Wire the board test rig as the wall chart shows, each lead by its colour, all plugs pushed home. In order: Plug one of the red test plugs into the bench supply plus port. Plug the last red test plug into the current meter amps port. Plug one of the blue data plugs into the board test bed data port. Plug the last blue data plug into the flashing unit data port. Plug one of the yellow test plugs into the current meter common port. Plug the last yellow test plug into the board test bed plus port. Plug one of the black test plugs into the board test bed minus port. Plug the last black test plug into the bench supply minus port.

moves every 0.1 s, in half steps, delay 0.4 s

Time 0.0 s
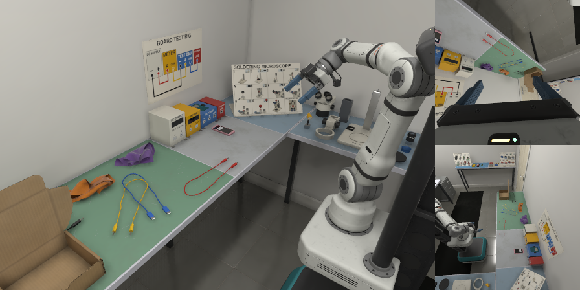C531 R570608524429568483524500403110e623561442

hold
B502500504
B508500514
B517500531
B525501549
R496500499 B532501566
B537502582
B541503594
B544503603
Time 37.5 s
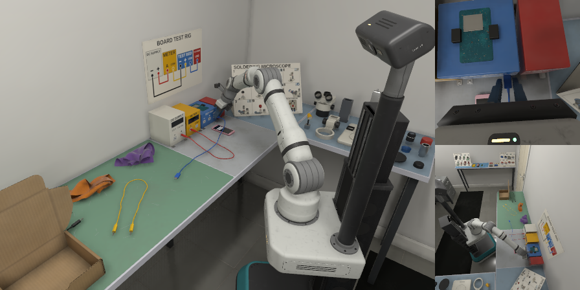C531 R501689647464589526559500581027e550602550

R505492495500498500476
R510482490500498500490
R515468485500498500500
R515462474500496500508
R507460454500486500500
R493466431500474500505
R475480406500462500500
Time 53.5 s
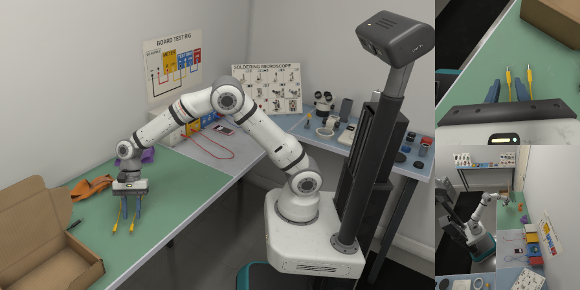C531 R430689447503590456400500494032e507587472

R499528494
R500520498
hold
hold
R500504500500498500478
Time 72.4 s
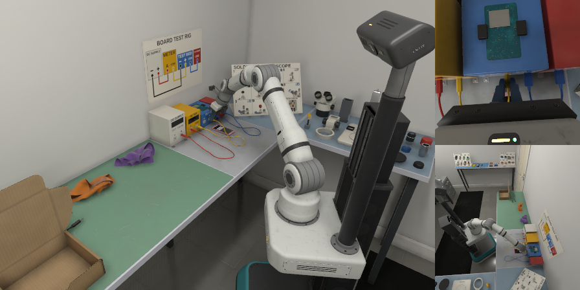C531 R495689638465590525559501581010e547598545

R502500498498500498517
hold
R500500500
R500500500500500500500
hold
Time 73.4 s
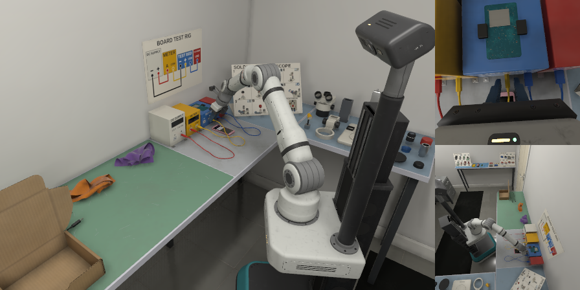C531 R495689638464590526559500581027e547597545

R500472500e500472500
R500460500e500460500
R500450500e500454498
R500446500e500454498
R500452500e500456498
R500458500e500458500
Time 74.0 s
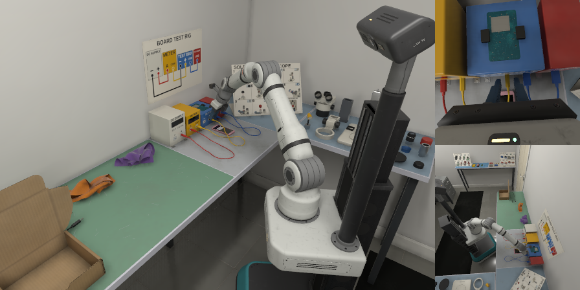C531 R495685638464590526559500581027e547594545

R500460500e500458500
R500460500e500458500
R500458500e500458500
R500458500e500458500
R500458500e500458500
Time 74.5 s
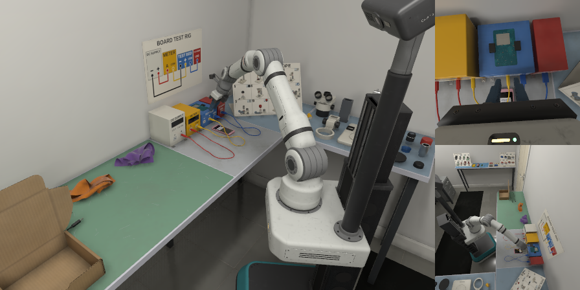C531 R495672638464590526559500581027e547582544

R500458500e500458500
R500464500e500460502
R500476500e499468504
hold
hold
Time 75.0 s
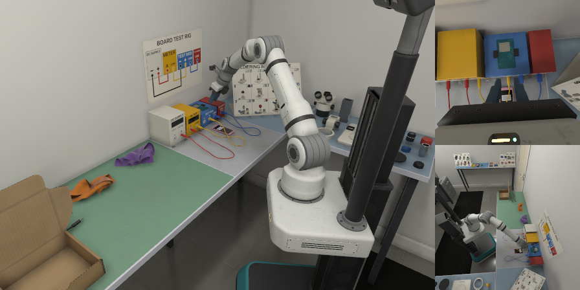C531 R495661638464590526559500581027e547571544

hold
hold
hold
R508498491500506500500
R518498481500514500500
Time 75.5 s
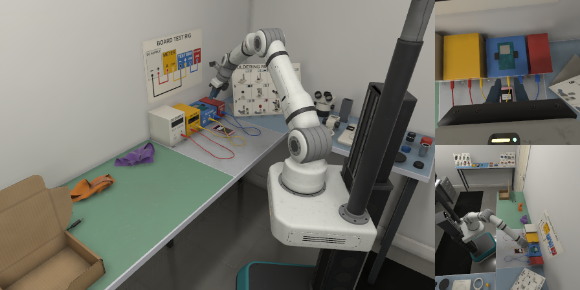C531 R495657638464590526559500581027e547565545

R533498465498526500500
R545498454498538498500
R560498438498548498500
R571498428498554498503
R576500423496558499500
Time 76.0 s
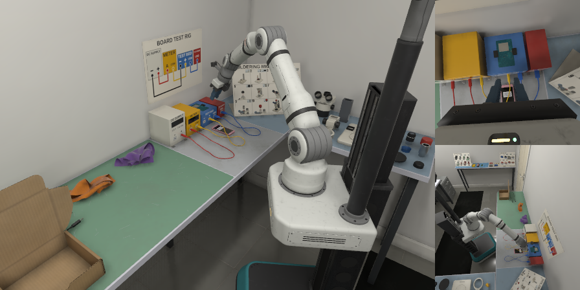C531 R497657635466590528564500576027e548562543

R574500422496560499500
R574500422494560497500
R576500421494560497500
R578500421496560499500
R576500423496558499500
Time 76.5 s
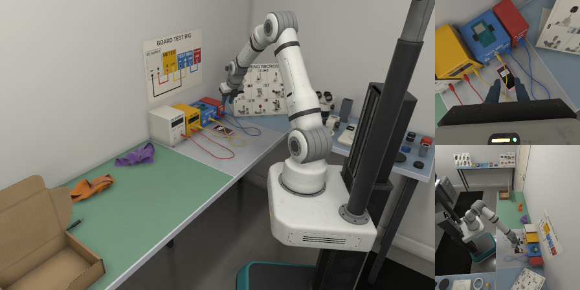C531 R515657617483591539592501538030e552548529

R566500429496552499500
R556500441496546499500
R540498459496532499500
R525498474498520500500
R512500488498510500500
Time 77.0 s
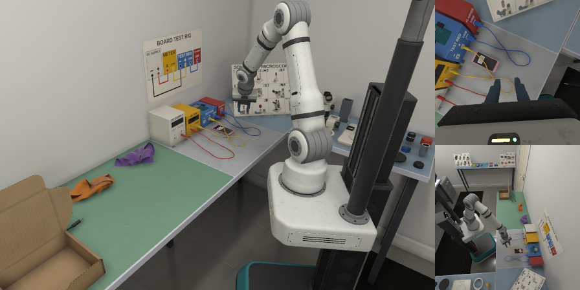C531 R535657596505592539599501485030e557538515

hold
R500500500
hold
hold
B502500506
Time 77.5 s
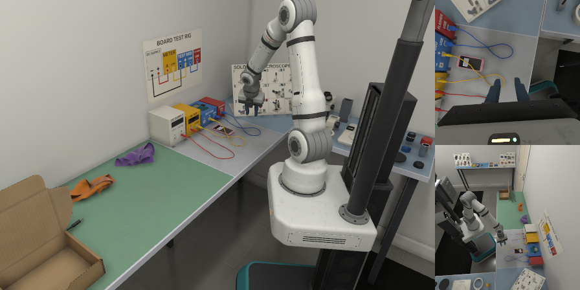C531 R543657588513593535593500464030e560535509

B506500515
B509500530
R496500499 B513500544
B517501558
B520501571
R496500497 B523501582
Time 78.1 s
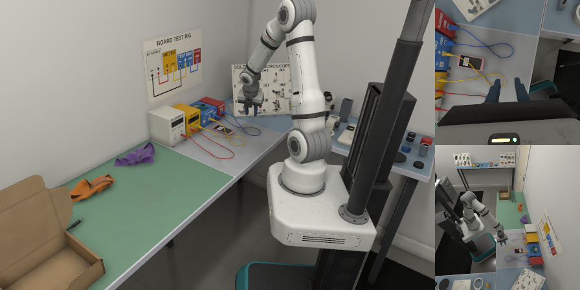C531 R541657588513593535594500465030e559535509

B525502594
R500500500 B528504605
R496500497 B529503611
B528502615
B529505616
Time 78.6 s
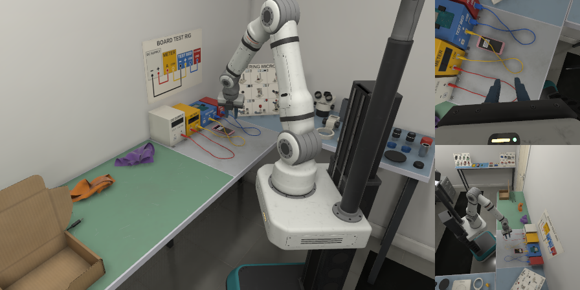C531 R518657581509593536597500477030e544535504

B530507614
B526505607
B525506601
B525511581
B521508566
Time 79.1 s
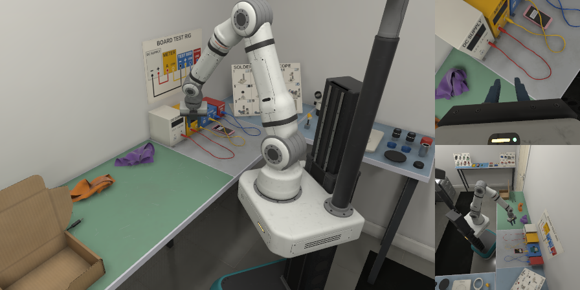C531 R471657553497593537600500507030e521535489

B516507556
R504502511 B516512535
R502498490 B511511521
B505510513
R502500513
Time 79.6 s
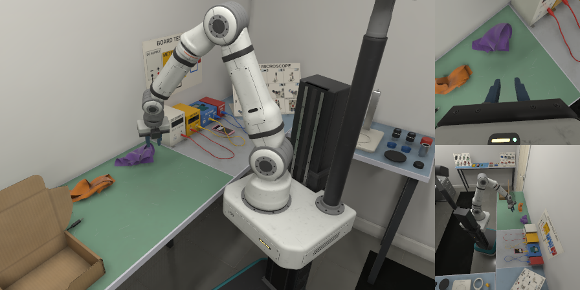C531 R436657512486593535592500539030e503535469

hold
hold
hold
hold
hold
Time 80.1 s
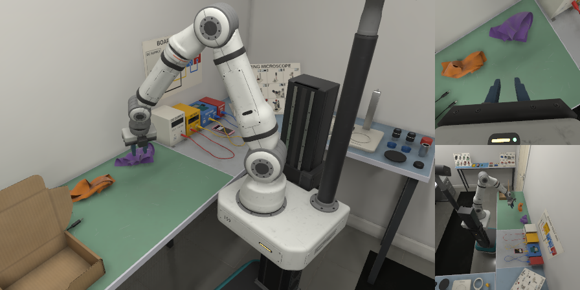C531 R428657501483593533589500546030e498535461

hold
R491498492500504500500 B500500500
R479496482498510500500
R458492464498520498500
R446490453496528497500
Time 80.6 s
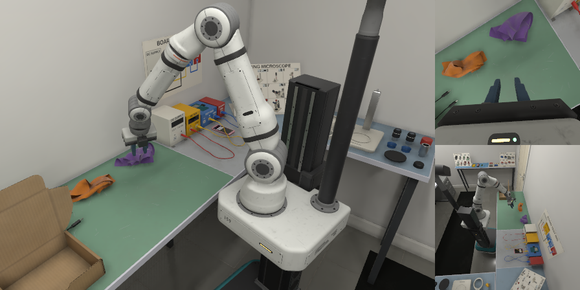C531 R428657501483593533589500546030e498535461

R428486438496536499500
R416486429496542499500
R410490428494544499500
R411498432494544499500
R414508437496542501500
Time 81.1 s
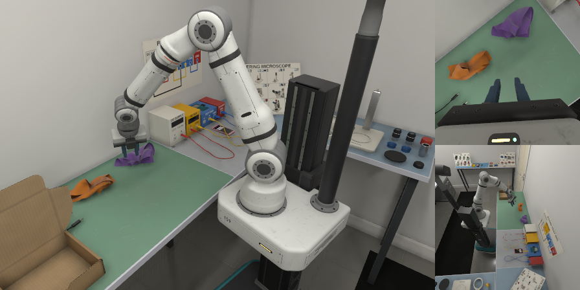C531 R420655494488593534594500533030e493538458

R415516441496540501500
R420528448496540501500
R425538453496538501500
R433552457495534503500
R441560458495530503500
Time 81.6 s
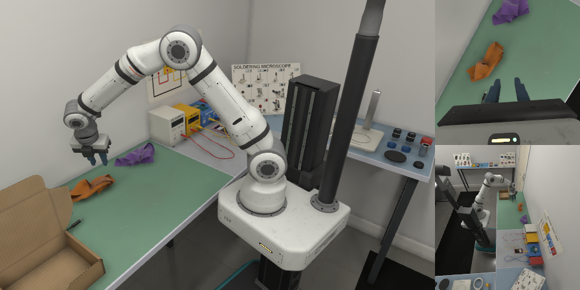C531 R399653477501595532600500497030e474549452

R446568461495528503500
R450572462495526503500
R457574468495524503500
R462570473497522504500
R473560481498518502500
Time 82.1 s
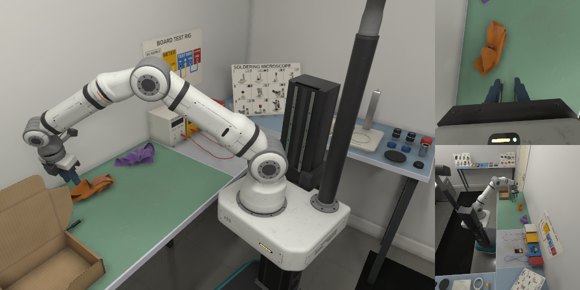C531 R378665462511596526592500461030e455569448

R482550486498514502500
R493534495500508502500
R498518498500504502500
R500506500
hold
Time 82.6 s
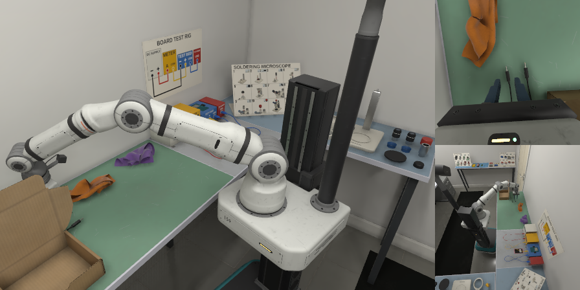C531 R367684454515597520581500442030e444590445

hold
hold
R506512503500502500497
R509526508500504500495
R508534510500504500500
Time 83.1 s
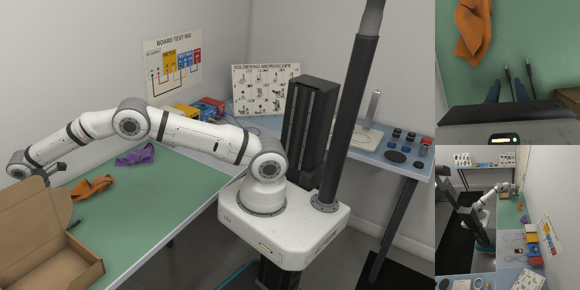C531 R366689453515597519579500438030e442594445

R507534507500504500500
R506528503
R502518502
R500508500
R500504500
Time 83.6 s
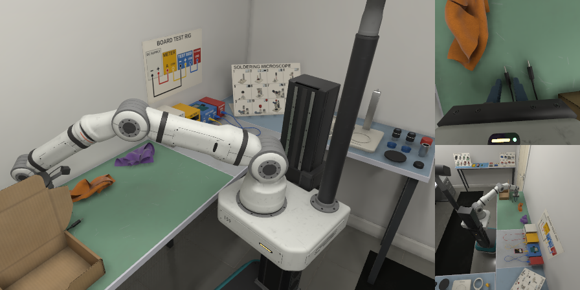C531 R367694455515597518577500436025e442596446

R500504500500500500475
hold
hold
hold
hold
hold
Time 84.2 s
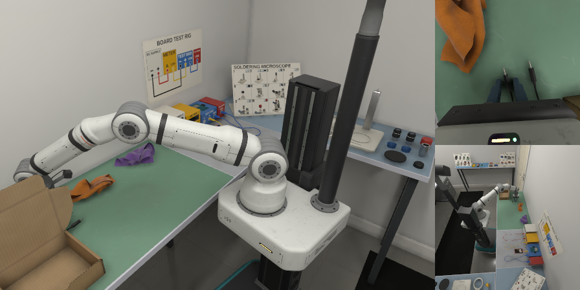C531 R368697455515597518577500436025e441598446

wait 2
R500496502
R500484502
R504462503500498500500
R509444506500494500500
R516426513500488500500
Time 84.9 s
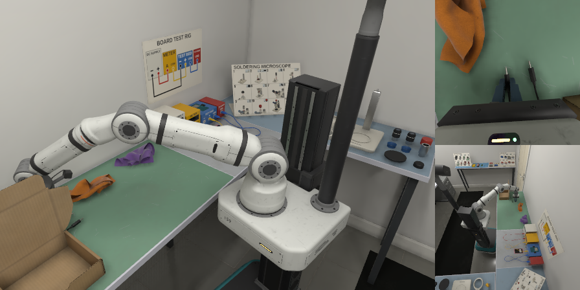C531 R368697455515597518577500436010e441598446

R527416521500480500500
R538408527500472500500
R545408533500468500500
R554414539500464498500
R563424542500460498500
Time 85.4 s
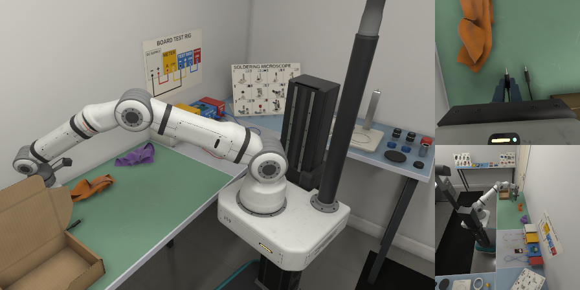C531 R370684457514597519581500441010e444588447

R579436547500458500500
R590448554500456500500
R599466557500456498500
R603482560500458498500
R604498562500460498500
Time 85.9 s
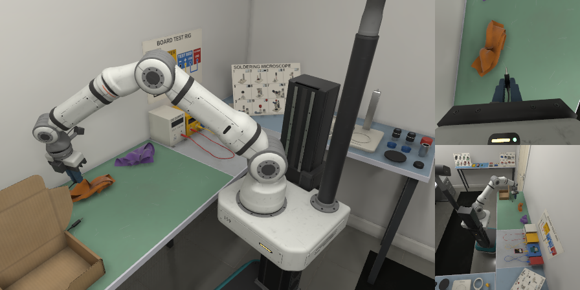C531 R384662467507597523596500471010e460563450

R606508563500462498500
R606518563500466500500
R606522563500468500500
R604522566500468498500
R598520573500470498500
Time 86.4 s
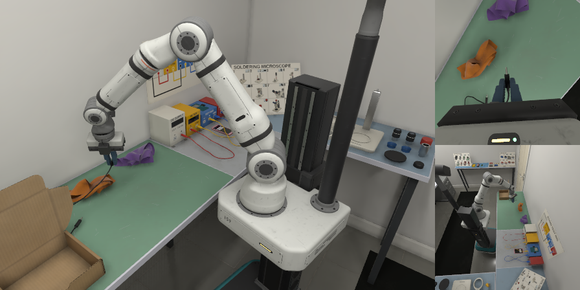C531 R411656483498597523600500510010e483543456

R592518582500472500500
R587514590502476500500
R580512596502480498500
R577510600502480498500
R576512604500480498500
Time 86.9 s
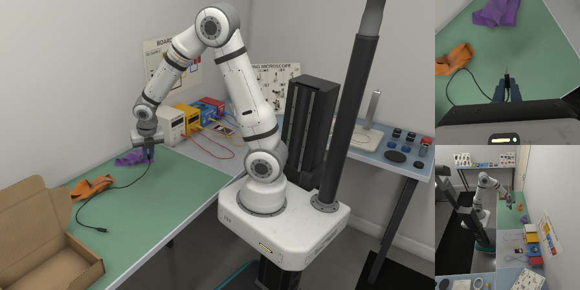C531 R436662499491597521593500537010e499536464

R576510604500482498500
R574510605502482498500
R574510605502482500500
R574510605500482500500
R574512603500482498500
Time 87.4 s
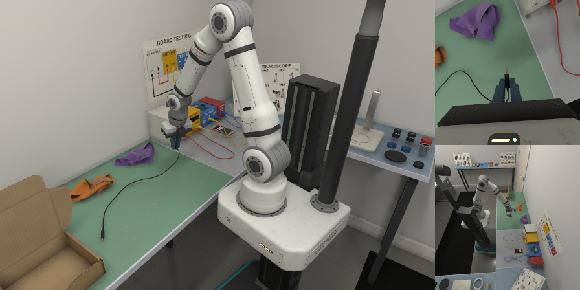C531 R460666528487597519582500557010e508535475

R574512603502480498500
R574512603502480498500
R572512605500482500500
R568514606500484500500
R559518611500488498500
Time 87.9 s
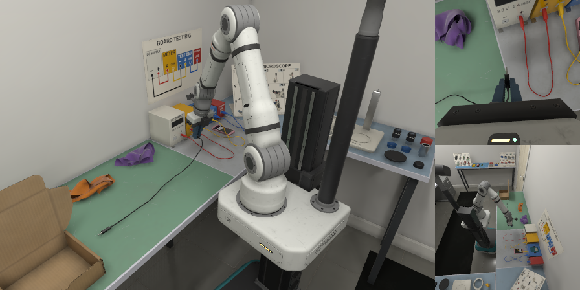C531 R480669555484597516571500570010e515539491

R546522612500492498500
R535526616502496500500
R526528619502498500500
R515530613
R505532603
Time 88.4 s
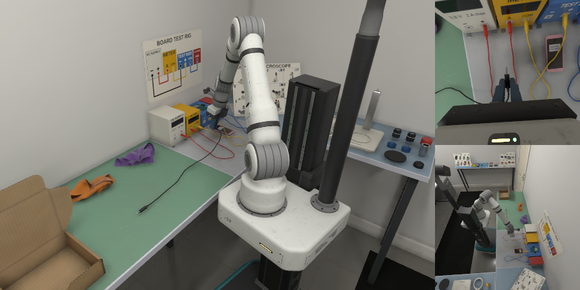C531 R498672584482597514560500580010e523549509

R493530580
R487526557
R484520532
R485514515
hold
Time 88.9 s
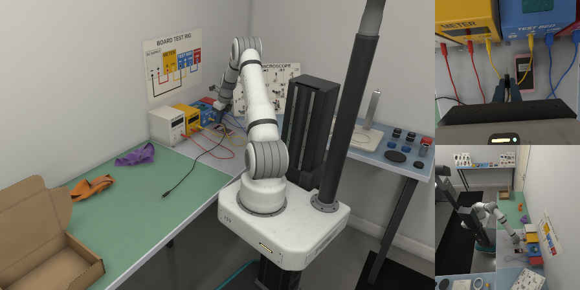C531 R503680611481597513559501581010e525569529

R496500501
hold
R498500500
hold
hold
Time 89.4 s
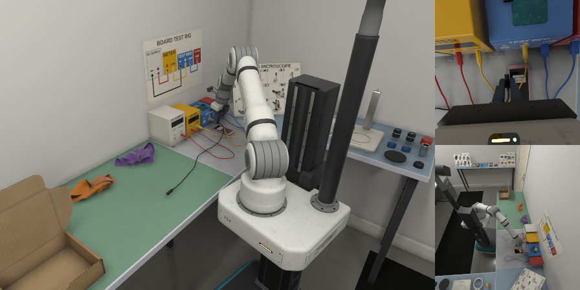C531 R500684620481597514559500581010e524578534

R495504503
R488508510
R479514516
R472518519
R472520519
R476514520
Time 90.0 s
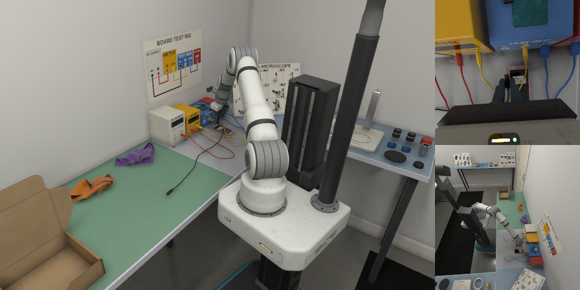C531 R499685620481597514559500581010e523578534

R481508517
R484502511
R488500508
R493498507
R495500503
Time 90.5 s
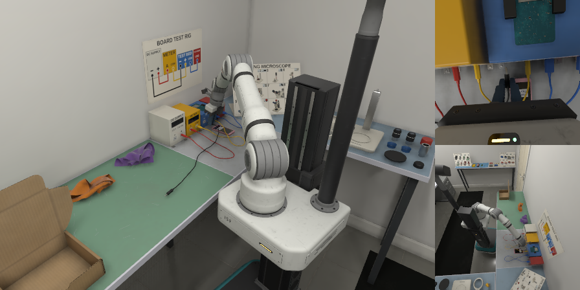C531 R493689625481597514559500581010e520586538

hold
hold
R495498503
R491500506
R486500510
R483500513
